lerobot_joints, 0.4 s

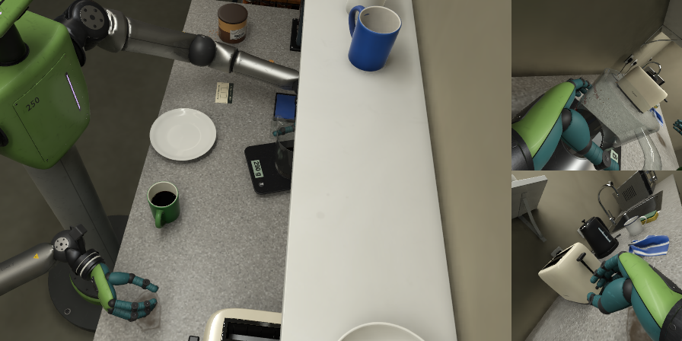R joints 0 49 -28 134 -33 -65 151, 510 -257 1042, 89 40 -22, 42 -90 10, 17, tips 14 31 124, 21 63 125, 4 63 125, -12 64 122, -27 65 109. L joints 47 41 -35 49 132 -70 -8, 643 287 999, -21 -95 -23, -98 22 2, 96, tips 15 28 114, 21 -121 114, 4 -122 116, -12 -122 112, -28 -117 93. Camera 798 -484 2040, -18 52 -83, 91 41 6
{"right_j1.pos": 0.3, "right_j2.pos": 48.8, "right_j3.pos": -27.5, "right_j4.pos": 134.5, "right_j5.pos": -33.4, "right_j6.pos": -65.3, "right_j7.pos": 150.7, "right_grip.pos": 18, "right_thumb_x.pos": 14.4, "right_thumb_y.pos": 30.9, "right_thumb_z.pos": 124.2, "right_index_x.pos": 21.0, "right_index_y.pos": 62.6, "right_index_z.pos": 125.4, "right_middle_x.pos": 4.0, "right_middle_y.pos": 62.9, "right_middle_z.pos": 125.1, "right_ring_x.pos": -12.5, "right_ring_y.pos": 63.6, "right_ring_z.pos": 121.8, "right_little_x.pos": -27.4, "right_little_y.pos": 65.2, "right_little_z.pos": 109.3, "left_j1.pos": 47.0, "left_j2.pos": 41.4, "left_j3.pos": -35.0, "left_j4.pos": 49.3, "left_j5.pos": 132.1, "left_j6.pos": -70.4, "left_j7.pos": -7.9, "left_grip.pos": 100, "left_thumb_x.pos": 14.8, "left_thumb_y.pos": 27.6, "left_thumb_z.pos": 114.1, "left_index_x.pos": 21.1, "left_index_y.pos": -121.1, "left_index_z.pos": 114.4, "left_middle_x.pos": 3.6, "left_middle_y.pos": -121.6, "left_middle_z.pos": 115.8, "left_ring_x.pos": -12.2, "left_ring_y.pos": -121.5, "left_ring_z.pos": 112.3, "left_little_x.pos": -28.1, "left_little_y.pos": -116.8, "left_little_z.pos": 92.6}

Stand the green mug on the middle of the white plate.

{"right_j1.pos": -5.7, "right_j2.pos": 39.0, "right_j3.pos": -35.4, "right_j4.pos": 137.8, "right_j5.pos": -50.0, "right_j6.pos": -70.8, "right_j7.pos": 152.4, "right_grip.pos": 18, "right_thumb_x.pos": 14.5, "right_thumb_y.pos": 30.5, "right_thumb_z.pos": 124.3, "right_index_x.pos": 21.0, "right_index_y.pos": 62.8, "right_index_z.pos": 125.5, "right_middle_x.pos": 4.0, "right_middle_y.pos": 63.0, "right_middle_z.pos": 125.2, "right_ring_x.pos": -12.5, "right_ring_y.pos": 63.3, "right_ring_z.pos": 121.8, "right_little_x.pos": -27.3, "right_little_y.pos": 65.8, "right_little_z.pos": 109.4, "left_j1.pos": 47.7, "left_j2.pos": 43.3, "left_j3.pos": -33.7, "left_j4.pos": 47.9, "left_j5.pos": 131.6, "left_j6.pos": -67.1, "left_j7.pos": -6.1, "left_grip.pos": 100, "left_thumb_x.pos": 14.8, "left_thumb_y.pos": 27.8, "left_thumb_z.pos": 114.0, "left_index_x.pos": 20.9, "left_index_y.pos": -121.6, "left_index_z.pos": 114.0, "left_middle_x.pos": 3.6, "left_middle_y.pos": -121.5, "left_middle_z.pos": 115.9, "left_ring_x.pos": -12.1, "left_ring_y.pos": -121.7, "left_ring_z.pos": 112.3, "left_little_x.pos": -28.6, "left_little_y.pos": -118.1, "left_little_z.pos": 92.0}
